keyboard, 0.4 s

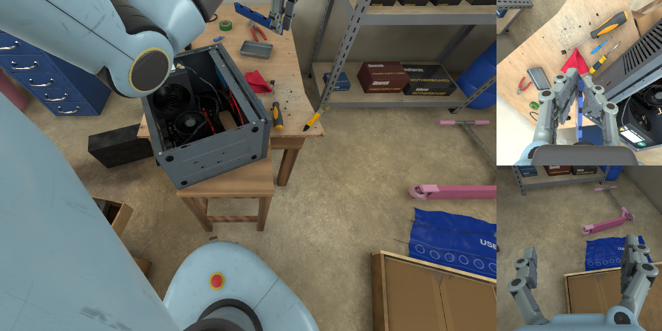R 505 365 64, 43 52 74, 90 -20 -38, 104. L 73 255 530, 9 96 26, -53 27 -80, 6. Camera 980, 0 86 51, 100 0 0

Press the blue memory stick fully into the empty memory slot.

L> a64 f23 s64 k6 e14 j4 x1
